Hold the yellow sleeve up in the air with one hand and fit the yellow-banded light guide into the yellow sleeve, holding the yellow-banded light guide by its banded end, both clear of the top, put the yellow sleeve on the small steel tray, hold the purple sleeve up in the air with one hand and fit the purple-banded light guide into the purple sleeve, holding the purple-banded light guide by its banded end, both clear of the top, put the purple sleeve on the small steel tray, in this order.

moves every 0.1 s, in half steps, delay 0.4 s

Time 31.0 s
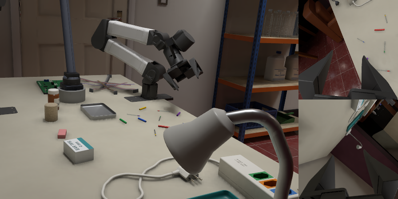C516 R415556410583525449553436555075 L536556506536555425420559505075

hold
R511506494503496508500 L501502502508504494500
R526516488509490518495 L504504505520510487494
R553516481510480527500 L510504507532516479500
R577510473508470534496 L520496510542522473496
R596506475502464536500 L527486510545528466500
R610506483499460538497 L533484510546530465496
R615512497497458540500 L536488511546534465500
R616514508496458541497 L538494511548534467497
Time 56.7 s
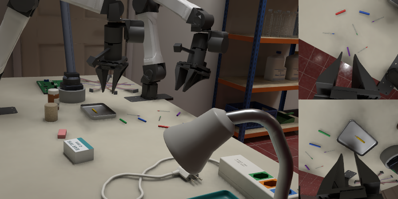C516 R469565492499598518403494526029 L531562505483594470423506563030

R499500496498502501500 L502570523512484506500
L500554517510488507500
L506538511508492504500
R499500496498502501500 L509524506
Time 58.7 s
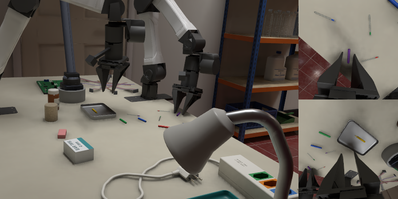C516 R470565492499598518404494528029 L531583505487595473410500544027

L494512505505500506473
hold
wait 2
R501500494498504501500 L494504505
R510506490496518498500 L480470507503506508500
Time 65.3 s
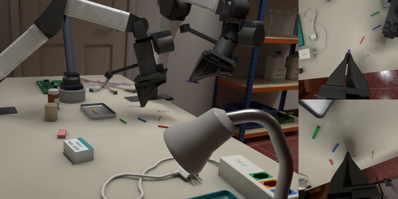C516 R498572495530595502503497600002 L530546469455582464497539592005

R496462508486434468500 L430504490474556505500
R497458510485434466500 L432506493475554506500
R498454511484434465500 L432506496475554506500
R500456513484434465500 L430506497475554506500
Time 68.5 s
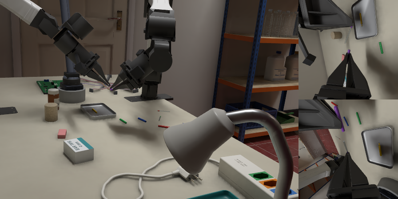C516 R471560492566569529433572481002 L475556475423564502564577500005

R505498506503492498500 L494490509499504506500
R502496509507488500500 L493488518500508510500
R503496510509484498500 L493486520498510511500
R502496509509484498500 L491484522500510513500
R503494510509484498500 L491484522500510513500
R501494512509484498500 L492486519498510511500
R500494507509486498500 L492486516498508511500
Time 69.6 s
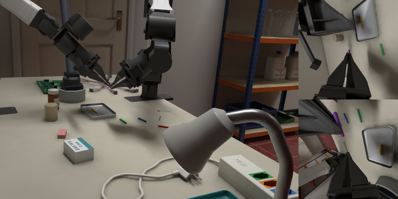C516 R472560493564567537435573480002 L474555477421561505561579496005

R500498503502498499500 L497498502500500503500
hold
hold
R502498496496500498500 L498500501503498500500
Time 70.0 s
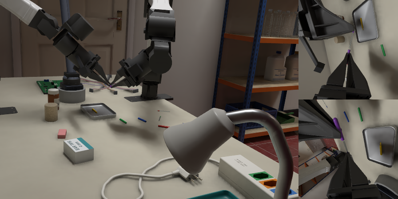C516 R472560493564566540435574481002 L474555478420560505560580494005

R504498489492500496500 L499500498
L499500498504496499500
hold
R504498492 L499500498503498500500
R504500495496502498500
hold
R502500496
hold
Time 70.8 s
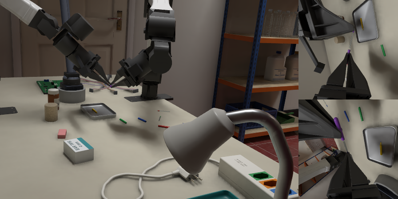C516 R472560493564566540436574480002 L474555478420560505560580495005

hold
R503500488493504498500 L497500500503498500500
R504500479488506497500 L497500500504496499500
R505500476485506496500
R504500479 L497500500507496500500
R504500482
L500500500
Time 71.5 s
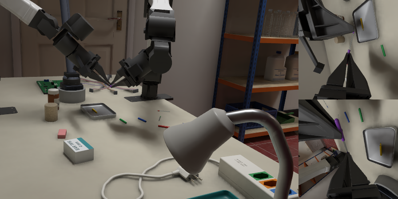C516 R472560492564567538436574479002 L474555478420560505560580495005

hold
hold
R501500494 L499500498503498500500
R500500497497500500500
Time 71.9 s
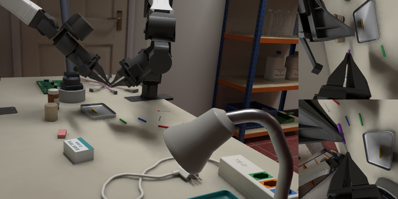C516 R472560490565567535436574478002 L474554478420560505560580497005

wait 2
R493498498505490504500 L500502500502500499500
R489494498513480508500 L500502500500500500500
R489494488516480508500
R494492475516484508500
R500490470
R503492470506494505500
R505494474504498505500 L497500510506500501500
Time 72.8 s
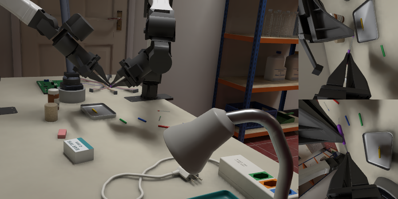C516 R472560489563567540436574478002 L474555478421561505560580496005

R506494475500500503500 L496500518510502500500
R510490460494508499500 L492502533520502500500
R513486440489516498500 L490502550529504498500
R517480420484526495500 L487502570539506498500
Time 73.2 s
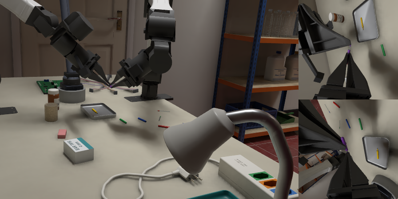C516 R472558484562565543436574480002 L474555477420560505560580496005

R519476406480532493500 L483500585548508497500
R521474402 L485500586
R522474399477534492500 L485500584548508497500
hold
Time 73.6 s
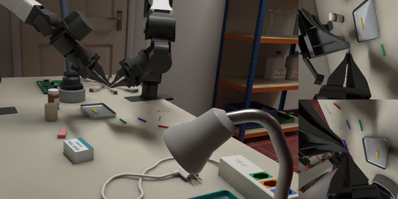C516 R473558482562565544436574481002 L474555478421560505560580496005

hold
R520480423480526493500 L491498562533506498500
R515486446486518495500 L494500542523504498500
R508492471493510498500 L497500522512502499500
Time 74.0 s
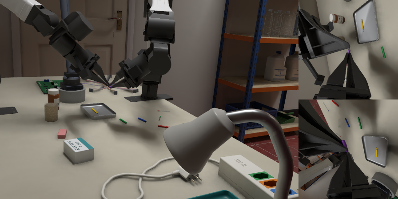C516 R472558483561565546435574482002 L473555479420560506560580498005

R502496493497502500514 L499502506503500500500
R502498496499502498500 L500502503502500499500
L500502500
hold
R498496497500502500500
R473490488498506504500 L502508503505498494500
R447484472499514508505 L505512504510496487500
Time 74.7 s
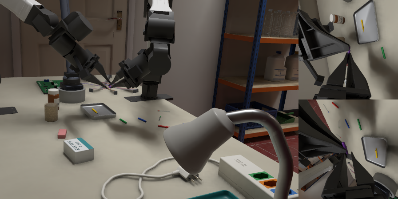C516 R472558483561565546435574482016 L473555479420560506560580498005

R438480434499528508500 L501514512517492480500
R439484388500542507505 L494516522521490472500
R443506357500552510500 L484520532528488464500
R443524347502556513503 L478522541533488460500
R441530361504552515500 L480520543534484455500
R443522380504546512500 L484518539531480452500
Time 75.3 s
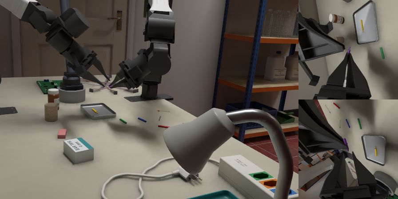C516 R469553479565563542436576484025 L473556479422562507562578502005

R449514408504538509500 L489520538531476447500
R457512432503528508500 L490520537529474446500
R467510460503520508500 L492522536525472444500
R476510481502512506503 L495522534523472443500
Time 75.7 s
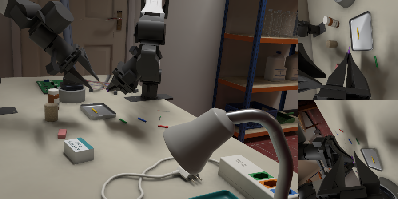C516 R463553456573564524433574502028 L470559484432571516573567516005

L497522532519470441500
L499522528514468442500
R490506500502504503500 L497522520507468445500
R496502501501502502500 L497528512502470449500
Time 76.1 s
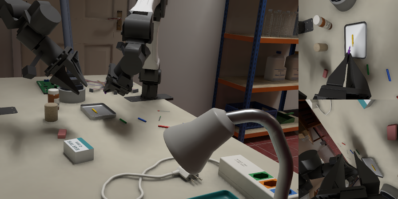C516 R459553445574565515433574511028 L467562490447582523583546531005

R498502501 L496546511499476456500
L498564514501482462500
L503570518506486471500
R496502498501502502500 L506564518506490478500
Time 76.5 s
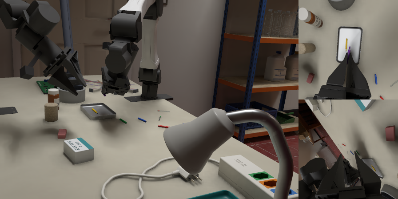C516 R459553445574565514433574511031 L465566495465590526587522543005

L507550510
hold
R497502500
hold
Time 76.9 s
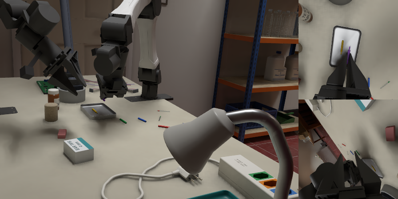C516 R459553445574565515433574511031 L464572498477593528587506550005

L500522500
L498528497500500503500
L492534493497500510500
L494538495498500511500
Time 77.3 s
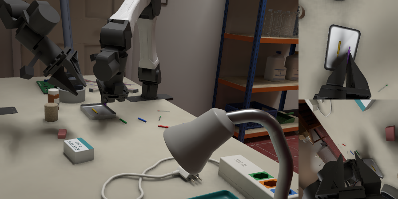C516 R459553445574565515433574511031 L465575499479594527586504552005

L494536499
L494530502503502508500
L497526502
L498526504506500505500
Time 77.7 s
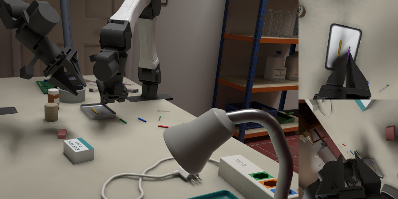C516 R459553445574565515433574511031 L465577498478594526585505552005

L498526507508500504510
hold
hold
hold
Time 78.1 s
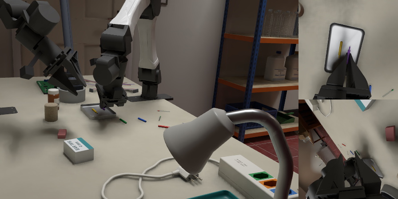C516 R459553445574565515433574511031 L464579498477594525585507552005

hold
hold
L512472519509504498500
L523428528512506493512
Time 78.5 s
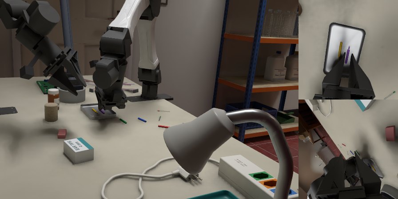C516 R459553445574565515433574511031 L464581498476593527585507552015

L535388526510506493500
L543360510501506494518
L548358497492504499500
L552374496489502498506
L547404500492502499500
L539432506495502496500
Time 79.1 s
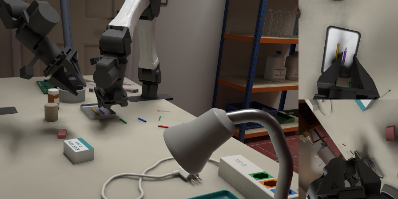C516 R459553445574565515433574511031 L466575500478592532586502551038

hold
L519468506
hold
hold
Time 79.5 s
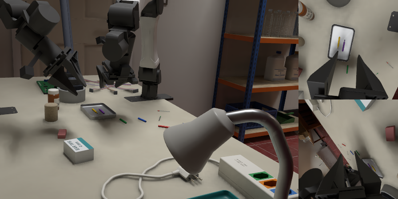C516 R459553445574565515433574511031 L471559498477594526585507552050

L512480499492502499500
hold
hold
hold
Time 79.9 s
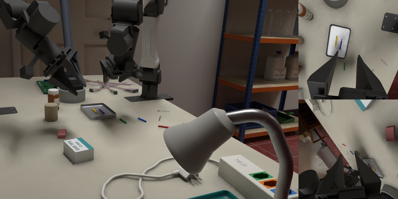C516 R459553445574565515433574511031 L472556499478594528585505552050

hold
hold
hold
hold
hold
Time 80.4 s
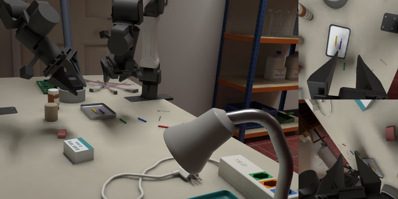C516 R459553445574565515433574511031 L473556499478594527585505552050

hold
hold
hold
hold
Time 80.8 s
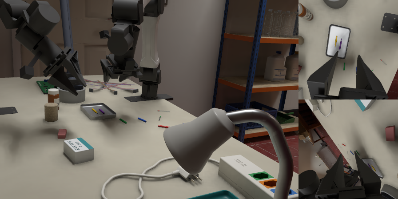C516 R459553445574565515433574511031 L473556499478594527585505552050

hold
hold
hold
hold
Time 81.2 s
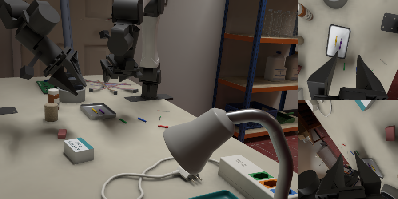C516 R459553445574565515433574511031 L473556499478594527585505552050

done
